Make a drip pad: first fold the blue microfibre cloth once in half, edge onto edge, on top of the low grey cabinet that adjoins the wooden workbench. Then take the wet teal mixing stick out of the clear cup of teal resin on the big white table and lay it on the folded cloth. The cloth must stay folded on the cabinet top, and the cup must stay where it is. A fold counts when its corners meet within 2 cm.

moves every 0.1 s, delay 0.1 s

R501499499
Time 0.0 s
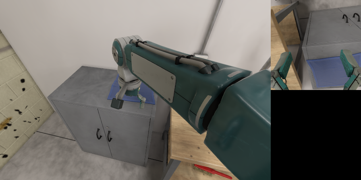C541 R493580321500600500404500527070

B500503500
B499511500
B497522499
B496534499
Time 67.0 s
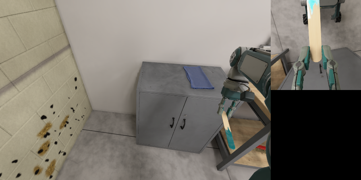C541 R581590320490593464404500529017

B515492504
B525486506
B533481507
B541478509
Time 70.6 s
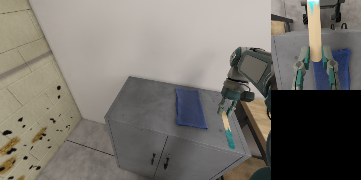C541 R581590320490593464404500529017

hold
hold
hold
hold
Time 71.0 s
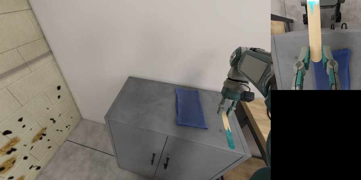C541 R581590320490593464404500529017

hold
hold
hold
hold
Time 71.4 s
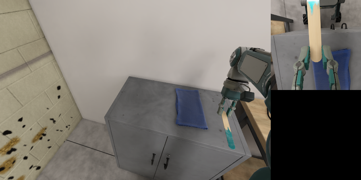C541 R581590320490593464404500529017

R500505510
R500513522500499500500
R500519532499499500500
R499522537499499500500
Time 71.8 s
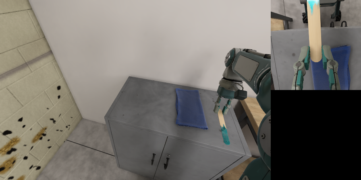C541 R581594327490593464404500528017

R499524540
R500525542500499501500
R500525542500499501500
R499525542500498500500
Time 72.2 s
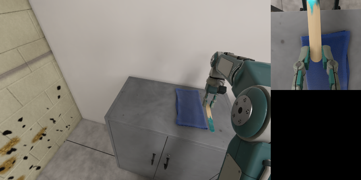C541 R581606347490592462404500526017

R499524541500498500500
R500525542
R500525542500499501500
R500525541499499500500
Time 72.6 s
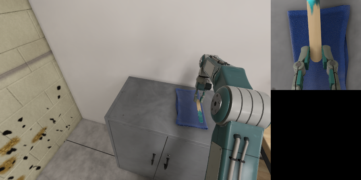C541 R581617366490591461403500524017

R500527538499499500500
R501529535
R502531527
R502533519
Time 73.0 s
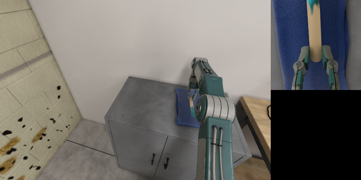C541 R581628380491591460403500523017

R502526511
R502518505
R501508501
hold
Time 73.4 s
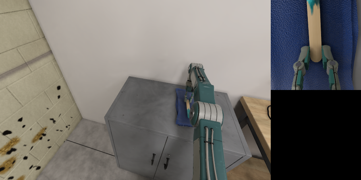C541 R582639385490591460403500523017

R501498499
hold
hold
hold
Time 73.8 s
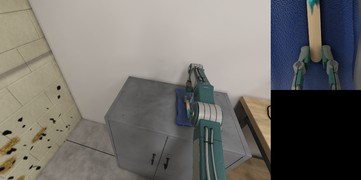C541 R582639385490591460403500523017

hold
hold
R500498498500499500510
R500498498500499500514
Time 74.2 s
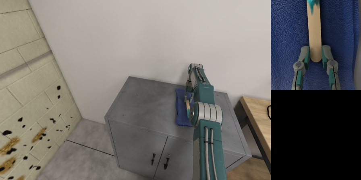C541 R582639385491591460403500523019

hold
R500498498
hold
R500496498
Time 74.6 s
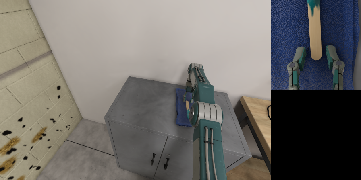C541 R582639384491591460403500523031

R499486495
R499474490500500501506
R499467482501500500500
R500466473502500499509
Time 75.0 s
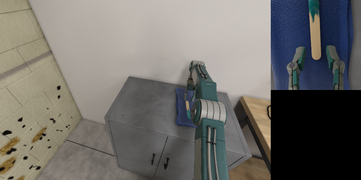C541 R581630381491591460403500523037

R500469465504501499500
R501476460505501499503
R501479456505501499500
R501481454505500499504
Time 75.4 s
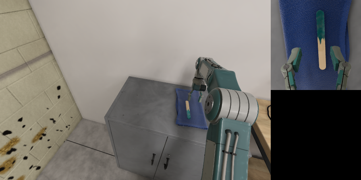C541 R581620365492594466403500524044

R502480453505500499500
R502480453505501499503
R501480453505501499500
R501479453505501498503
